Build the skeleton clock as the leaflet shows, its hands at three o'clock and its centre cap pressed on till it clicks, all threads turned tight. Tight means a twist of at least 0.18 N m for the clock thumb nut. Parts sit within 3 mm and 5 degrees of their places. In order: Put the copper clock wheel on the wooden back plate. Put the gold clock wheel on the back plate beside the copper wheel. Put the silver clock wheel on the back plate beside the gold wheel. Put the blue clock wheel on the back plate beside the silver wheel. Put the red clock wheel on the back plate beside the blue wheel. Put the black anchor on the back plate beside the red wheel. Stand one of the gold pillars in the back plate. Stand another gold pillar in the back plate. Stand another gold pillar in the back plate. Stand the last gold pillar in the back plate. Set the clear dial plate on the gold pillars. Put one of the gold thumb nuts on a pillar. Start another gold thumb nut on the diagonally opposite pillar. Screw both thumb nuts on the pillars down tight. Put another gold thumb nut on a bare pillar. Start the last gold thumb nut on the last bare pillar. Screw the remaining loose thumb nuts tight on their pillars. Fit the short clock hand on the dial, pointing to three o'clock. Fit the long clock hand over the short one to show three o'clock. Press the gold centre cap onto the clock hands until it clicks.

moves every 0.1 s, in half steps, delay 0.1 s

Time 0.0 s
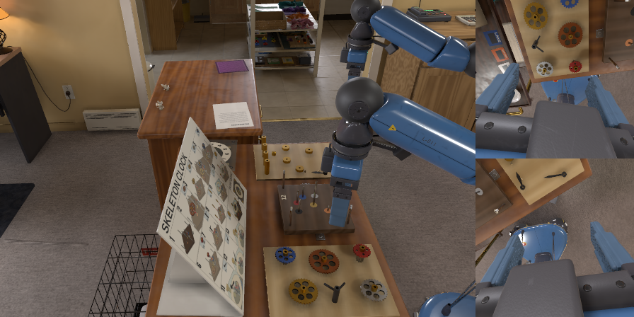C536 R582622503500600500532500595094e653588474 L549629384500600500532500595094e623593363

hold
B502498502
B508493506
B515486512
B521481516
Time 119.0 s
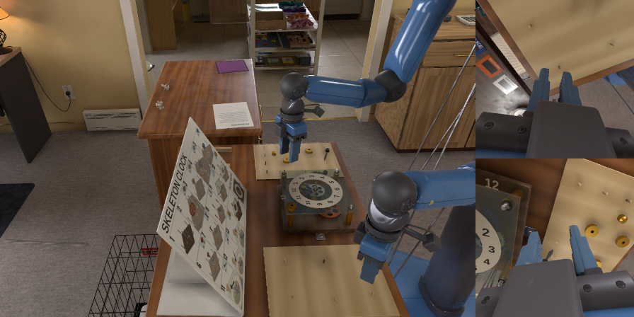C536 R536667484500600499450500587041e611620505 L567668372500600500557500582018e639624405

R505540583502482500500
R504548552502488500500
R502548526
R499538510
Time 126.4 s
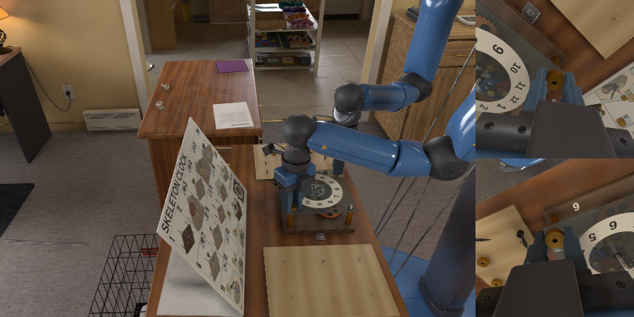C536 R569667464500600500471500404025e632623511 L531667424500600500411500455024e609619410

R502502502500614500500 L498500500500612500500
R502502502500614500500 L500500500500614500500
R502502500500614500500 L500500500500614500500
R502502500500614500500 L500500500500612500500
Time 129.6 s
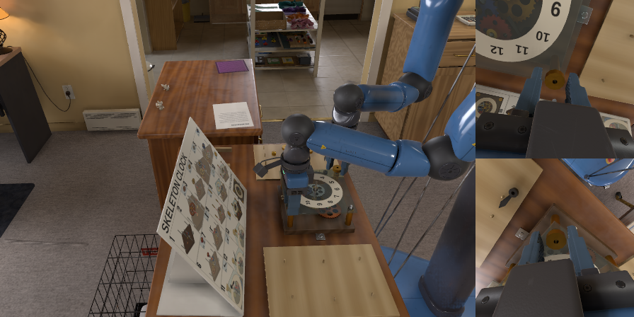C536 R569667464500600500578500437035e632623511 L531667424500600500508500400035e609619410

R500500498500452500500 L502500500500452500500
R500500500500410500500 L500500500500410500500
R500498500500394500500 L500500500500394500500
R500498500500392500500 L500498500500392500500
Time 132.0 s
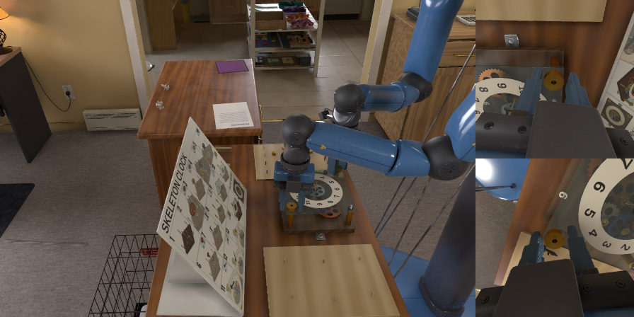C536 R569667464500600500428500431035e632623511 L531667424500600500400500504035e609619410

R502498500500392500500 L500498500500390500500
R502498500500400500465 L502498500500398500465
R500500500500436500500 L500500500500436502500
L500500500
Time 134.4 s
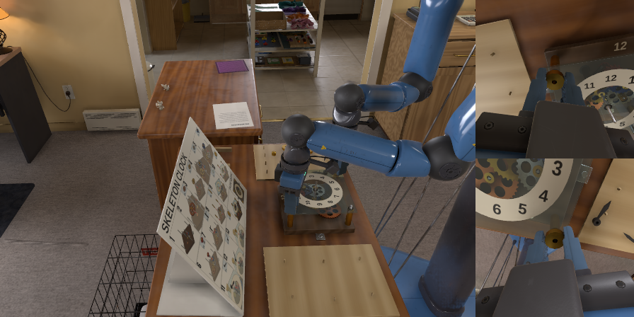C536 R569667464500600500464500593025e632623511 L531667424500600500543500590024e609619410

R498500500502610500500 L500500500500610500500
R498500500500610500500 L500500500500610500500
R498500500500610500500 L500500500500610500500
R498500502500610500500 L500500500500608500500
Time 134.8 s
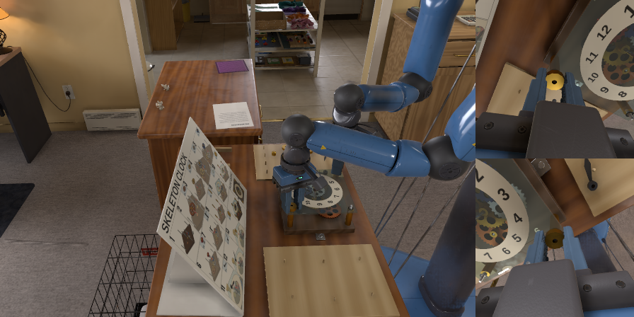C536 R569667464501600500547500588025e632623511 L531667424500600500596500527024e609619410

R500500502502610502500 L500500500500610500500
R500500502502610500500 L500500500500610500500
R500500502500610500500 L500500500500610500500
R500500502500610500500 L500500500500610500500
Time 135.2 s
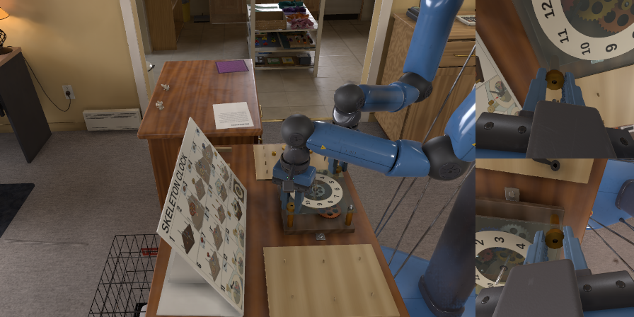C536 R569667464500600500597500523025e632623511 L531667424500600500584500446024e609619410

R500500502502610500500 L500500500500610500500
R500500502502602500500 L500500500500602500500
R500500502500562500500 L500500500500562500500
L500500500500520500500
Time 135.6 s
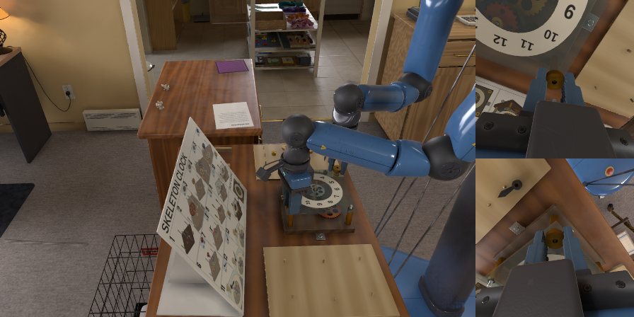C536 R569667464500600500583500445025e632623511 L531667424500600500518500402024e609619410

hold
R500500502500500500500
hold
R500500502502500500510 L500500500500500500511
hold
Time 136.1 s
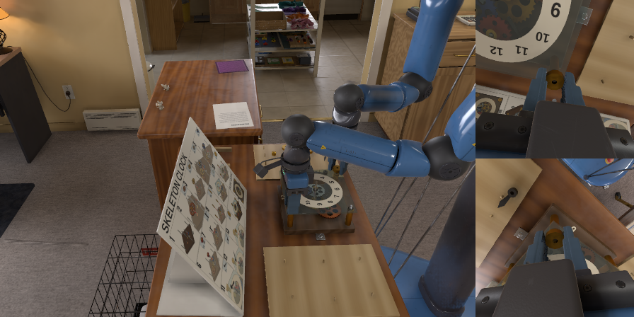C536 R569667464500600500578500437025e632623511 L531667424500600500509500400024e609619410

hold
hold
hold
hold
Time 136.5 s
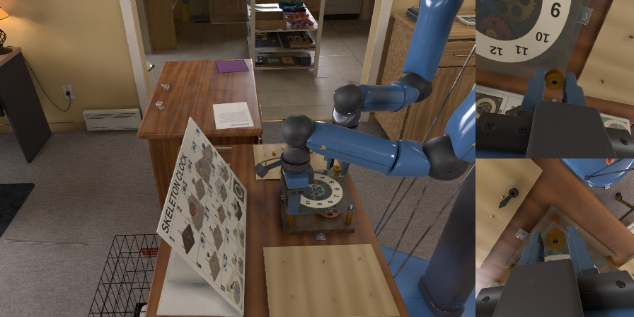C536 R569667464500600501578500437035e632623511 L531667424500600500509500400035e609619410

R500498498500492500500 L500500500500492500500
R500498498498452500500 L500500500500454500500
R500500500498410500500 L500498500500412500500
R500500500500394500500 L500498500500394500500
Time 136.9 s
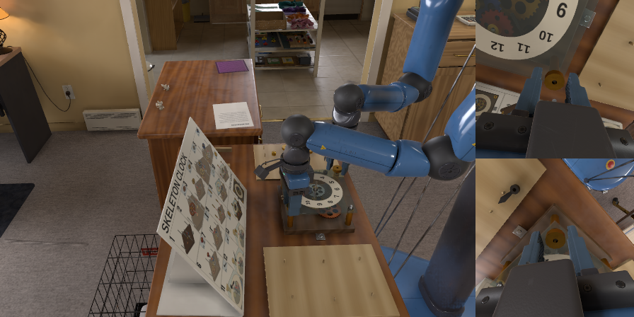C536 R569667464500600500587500451035e632623511 L531667424500600500524500403035e609619410

R502500500500392500500 L500498500500390500500
R502500500500390500500 L500500500500390500500
R500500500500390500500 L500500500500390500500
R500500500500390500500 L502500500500390500500
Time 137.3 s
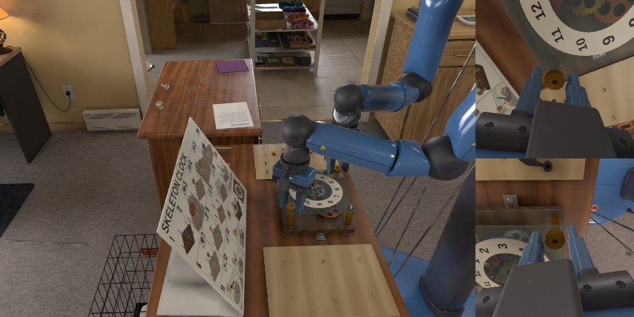C536 R569667464500600500595500531035e632623511 L531667424500600500588500453035e609619410

R500500500500392500500 L502500500500392500500
R500498500500390500500 L500500500500390500500
R500498500500390500500 L500498500500390500500
R500500500500392500500 L500498500500392500500
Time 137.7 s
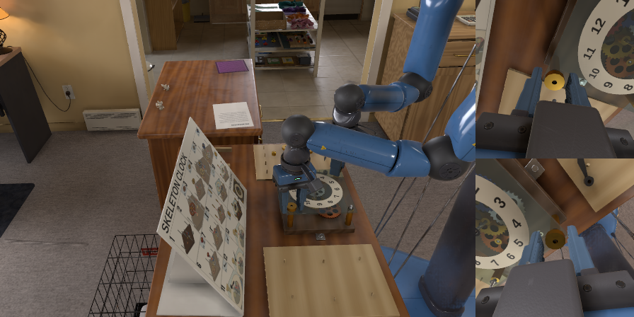C536 R569667464500600500540500592035e632623511 L531667424500600500594500535035e609619410

R500500500500392498500 L500500500500392500500
R500500500500390498500 L500500500500390500500
R500500500500390500500 L500500500500390500500
R500500500500390500500 L502500500500390500500
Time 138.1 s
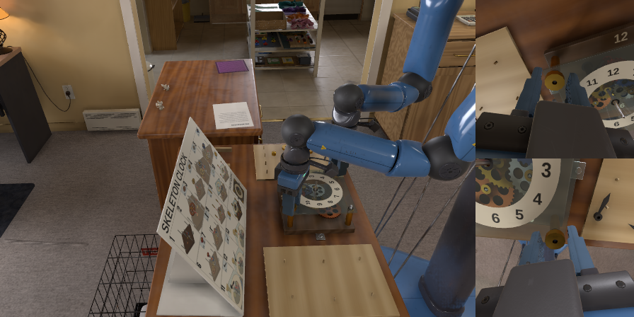C536 R569667464501600500458500591035e632623511 L531667424500600500537500593035e609619410

R502498500500390500500 L502500500500390500500
R502498500500390500500 L500500500500390500500
R500500500500392500500 L500500500500392500500
R500500500500390500500 L500498500500390500500
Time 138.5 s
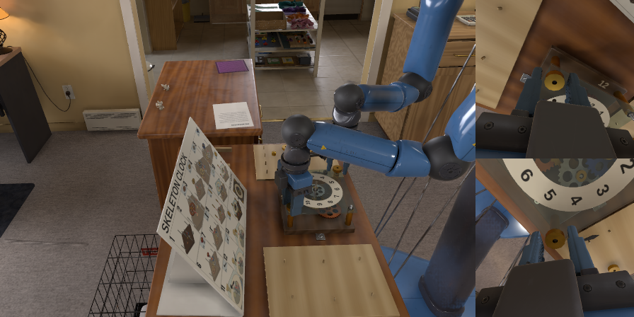C536 R569667464500600500404500529035e632623511 L531667424500600500454500589035e609619410

R500500500500390500500 L500498500500390500500
R500500500500392500500 L500500500500392500500
R500500500500390500500 L500500500500390500500
R500500500500390500500 L500498500500390500500
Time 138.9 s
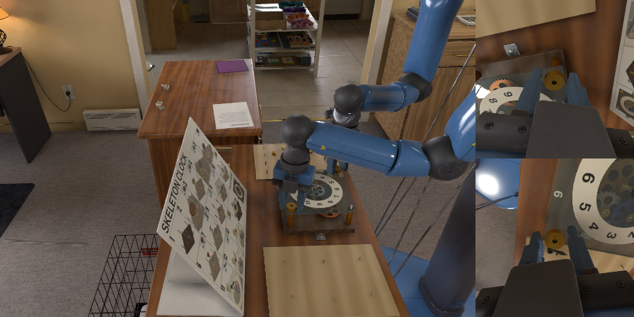C536 R569667464500600500415500448035e632623511 L531667424500600500403500525035e609619410

R500500500500390500500 L500498500500390502500
R500498500500392500500 L500500500500392502500
R500498502500400500465 L502500500500400500465
R500500502500438500500 L502500500500436500500
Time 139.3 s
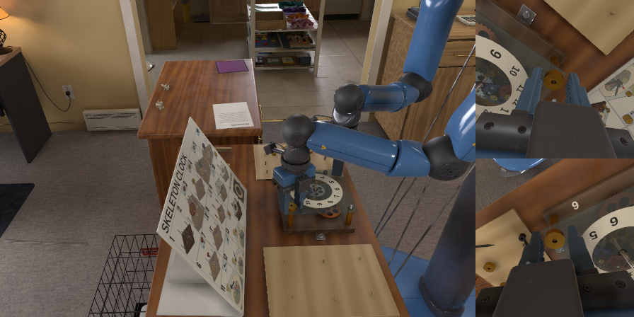C536 R569667464500600500483500401035e632623511 L531667424500600500417500444035e610619410

R502500500500478500500 L500500500500478500500
hold
hold
hold
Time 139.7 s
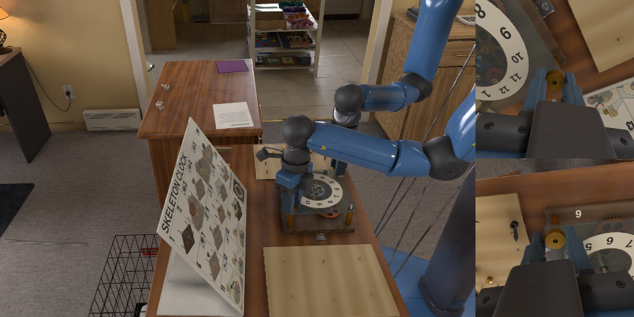C536 R569667464500600500511500401026e632623511 L531667424500600500436500423025e609619410

R500500500500508500500 L500500500500508500500
R500500500500548500500 L500500500500548500500
R500500500500590500500 L500500500500588500500
R500500500500606500500 L500500500500606500500
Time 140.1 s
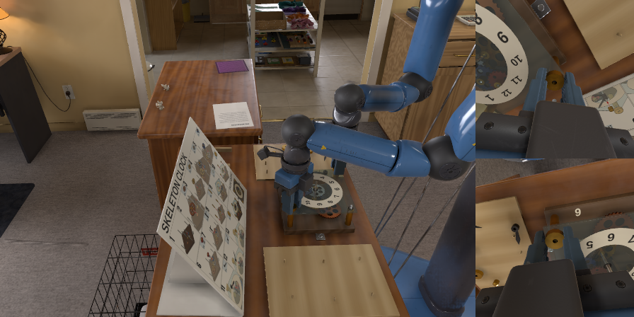C536 R569667464500600500495500400025e632623511 L531667424500600500424500435024e609619410

R500500500500608500500 L500500500500610500500
R500500500500610500500 L500500500500610500500
R500500500500610500500 L500500500500610500500
R500500500500610500500 L500500500500610500500
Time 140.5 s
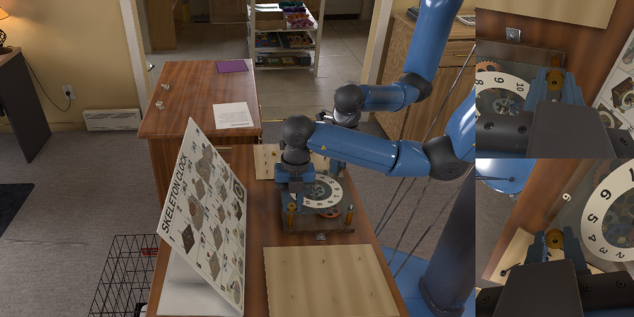C536 R569667464500600500423500436025e632623511 L531667424500600500401500511024e609619410

R500500500500610500500 L500500500500610500500
R500500500500608500500 L500500500500608500500
R500500500500608500500 L500500500500608500500
R500500500500610500500 L500500500500610500500
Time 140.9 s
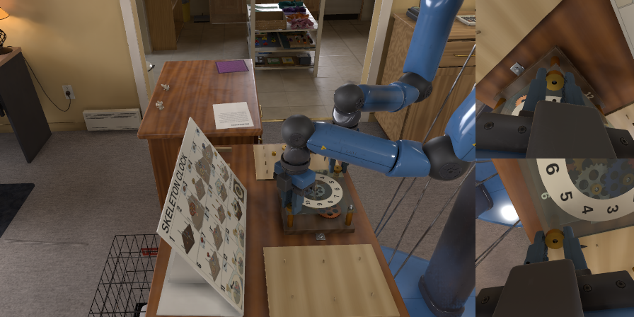C536 R569667464500600500401500515025e632623511 L531667424500600500443500582024e609619410

R500500500500610500500 L500500500500610500500
R500500500500610500500 L500500500500610500500
R500500500502610500500 L500500500500610500500
R500500500502610500500 L500500500500610500500
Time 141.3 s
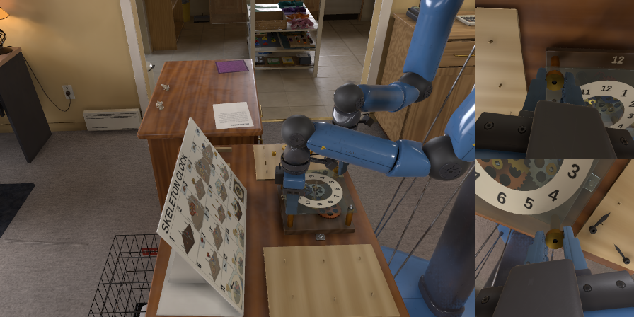C536 R569667464500600500446500584025e632623511 L531667424500600500523500597024e609619410

R500500500500610500500 L500500500500610500500
R500500500500610500500 L500500500500610500500
R500500500500610500500 L500500500500610500500
R500500500500608500500 L500500500500608500500
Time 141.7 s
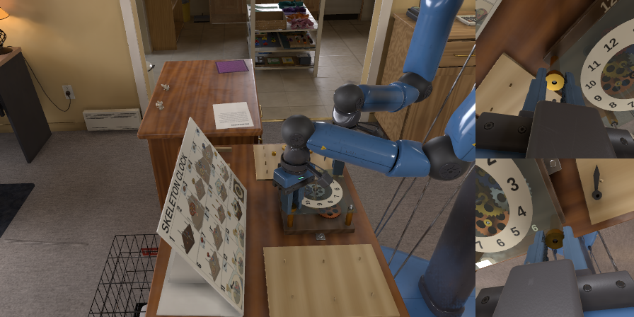C536 R569667464500600500527500596025e632623511 L531667424500600500588500547024e609619410

R500500500500610500500 L500500500500610500500
R500500500502610500500 L500500500500610500500
R500500500502610500500 L500500500500610500500
R500500500500610500500 L500500500500610500500
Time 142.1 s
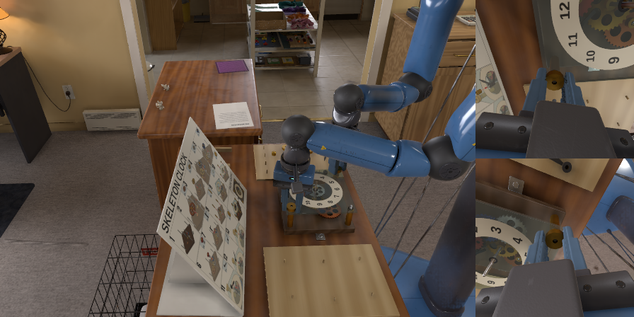C536 R569667464500600500590500544024e632623511 L531668424500600500594500465024e609619410

R500500500500610500500 L500500500500610500500
R500500500500610500500 L500500500500610500500
R500500500502602500500 L500500500500602500500
R500500500502562500500 L500500500500562500500
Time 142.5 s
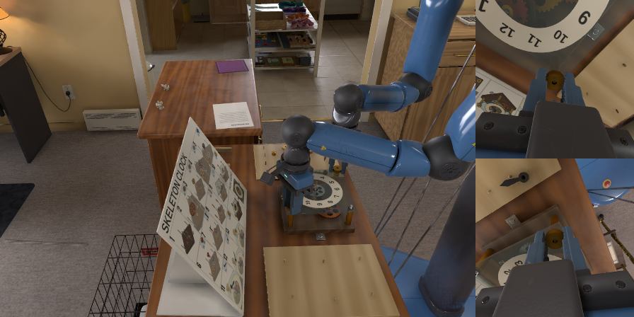C536 R569667464500600500592500461024e632623511 L531668424500600500536500407024e609619410

R500500500500520500500 L500500500500520500500
L500500500500504500500
hold
R500500500500500500511 L500500500500500500511
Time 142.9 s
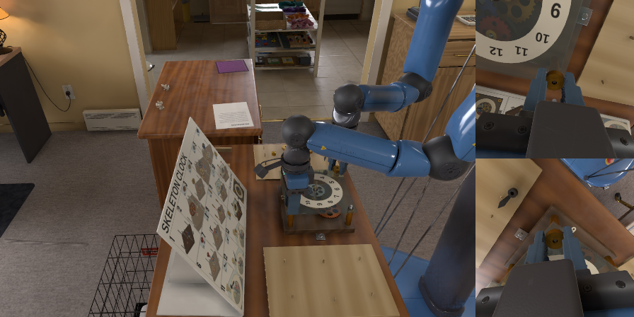C536 R569668464501600500578500438024e632623511 L531668424500600500509500400024e609619410

hold
hold
hold
hold
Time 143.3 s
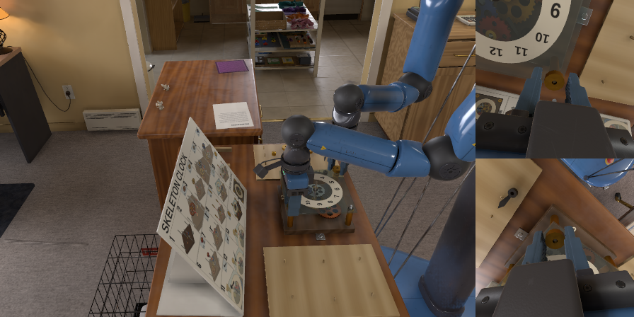C536 R569668464501600500578500438035e632623511 L531668424500600500509500400035e609619410

hold
R500500500500492502500 L500498500500492500500
R500500500500452500500 L500498500500452500500
R500498500500410500500 L500498500500410500500
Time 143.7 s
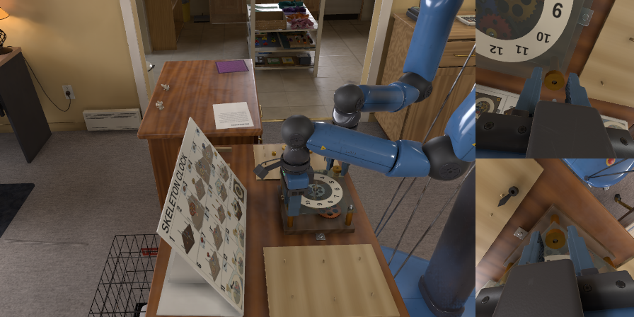C536 R569668464500600500583500444035e632623511 L531668424500600500516500401035e609619410

R500498500500394500500 L500500500500394500500
R500500500500390500500 L500500500500390500500
R500500500500388500500 L500500500500388500500
R500500500500388500500 L500500500500388500500
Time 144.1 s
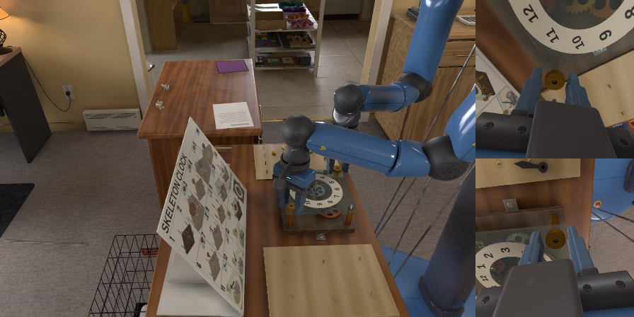C536 R569668464500600500598500522035e632623511 L531668424500600500583500444035e609619410

R500500500500390500500 L502500500500388500500
R502500500500390500500 L502500500500390500500
R502500502500388498500 L500498500500390500500
R500498500500388498500 L500498500500388500500
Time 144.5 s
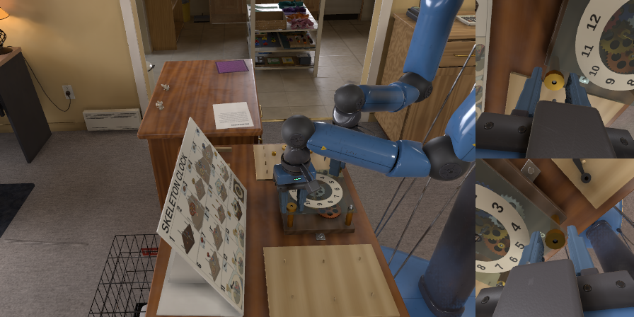C536 R569668464500600500547500588035e633623511 L531668424500600500596500526035e610619410

R500498500500390500500 L500500500500388500500
R500500500500390500500 L500500500500390500500
R500500500500390500500 L500500500500390500500
R500500500500388500500 L500500500500388500500
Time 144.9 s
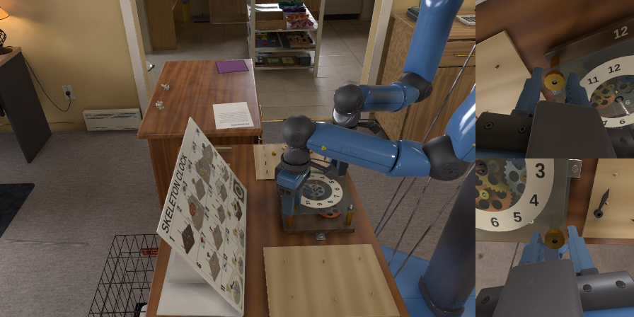C536 R569668464500600500465500594035e632623511 L531668424500600500543500590035e610619410

R500500500500388500500 L500500500500390500500
R500500500500388500500 L500498500500390500500
R500500500500390500500 L502498500500388500500
R500500500500390500500 L502500500500388500500
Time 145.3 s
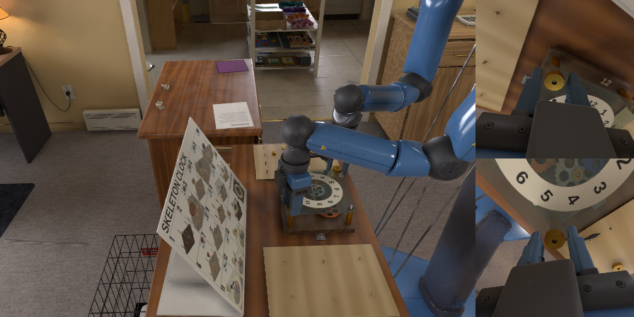C536 R569668464500600500406500534035e632623511 L531667424500600500460500592035e609619410

R500498500500390500500 L500500500500390500500
R500498500500390500500 L500500500500390500500
R500500500500390500500 L500500500500390500500
R502500500500396500465 L500500500500396502465
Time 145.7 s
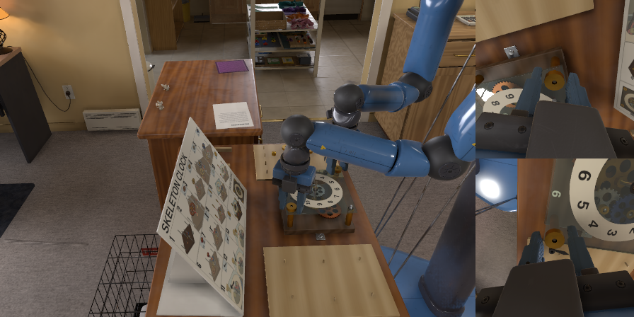C536 R569667464500600500412500452035e632623511 L531668424500600500405501530035e609619410

R502500500500436500500 L500498500500436502500
R500500500500478500500
hold
L500500500500500500500
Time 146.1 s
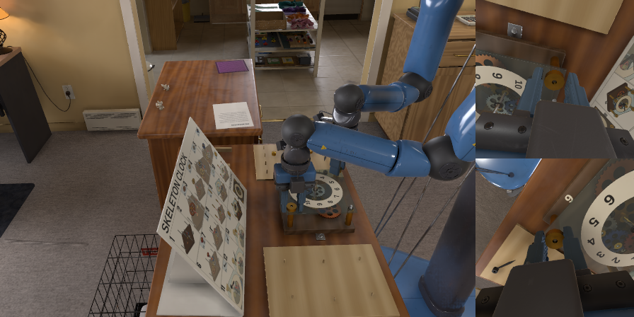C536 R569668464500600500438500422025e632623511 L531667424500600500400500492026e610619410

hold
R500498500500510500500 L500500500500508500500
R500498500500548500500 L500500500500548500500
R500500500500590500500 L500500500500590500500
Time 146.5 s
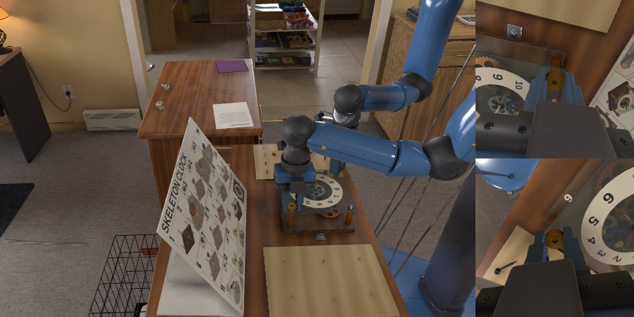C536 R569668464500600500431500427024e632623511 L531667424500600500400500499024e610619410

R500500500500608500500 L500500500500606500500
R500500500500610500500 L500500500500610500500
R500500500500610500500 L500500500500610500500
R500500500500610500500 L500500500500610500500
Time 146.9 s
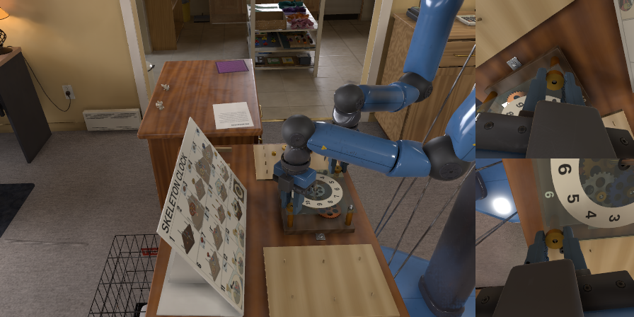C536 R569668464500600500400500500024e633623511 L531667424500600500431500572024e610619410

R500500500500612500500 L500500500500612500500
R500500500500612500500 L500500500500612500500
R500500500500610500500 L500500500500610500500
R498500500500612500500 L500500500498612500500
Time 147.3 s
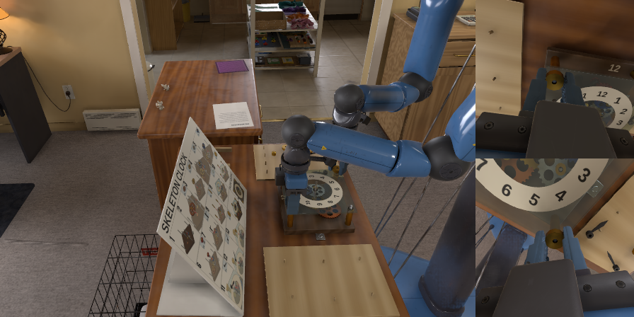C536 R569668464500600500434500575024e633623511 L531668424500600500509500600024e610619410

R498500500500612500500 L500500500498612500500
R498500500500610500500 L500500500500612500500
R498500500500610500500 L500500500500610500500
R498500502500612500500 L500500500498610500500
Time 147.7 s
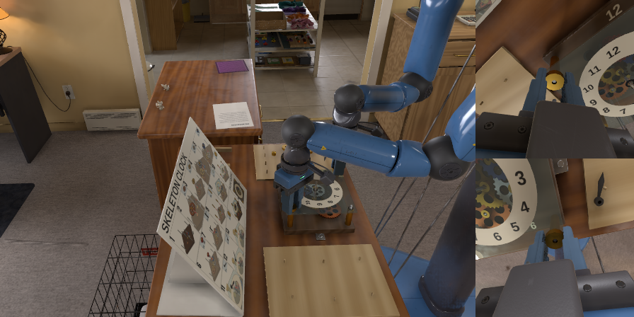C536 R569668464500600500514500599024e633623511 L531668424500600500581500558024e609619410

R498500502500612500500 L500500500500610500500
R498500502502612500500 L500500500500612500500
R498500502502610500500 L500500500500612500500
R500500502500610500500 L500500500500612500500
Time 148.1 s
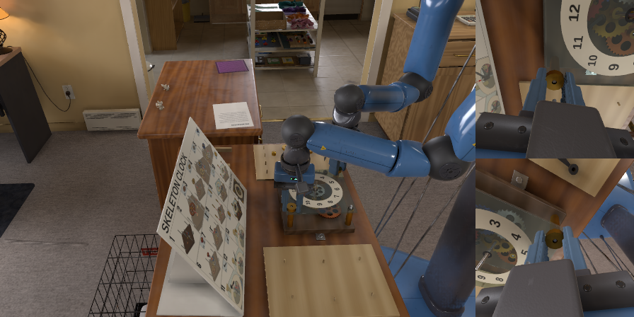C536 R569668464500600500584500554024e633623511 L531668424500600500597500477024e609619410

R500500502500612500500 L500500500500610500500
R500500502500612500500 L500500500500610500500
R500500502500610500500 L500500500500612500500
R500500502500602500500 L500500500500604500500
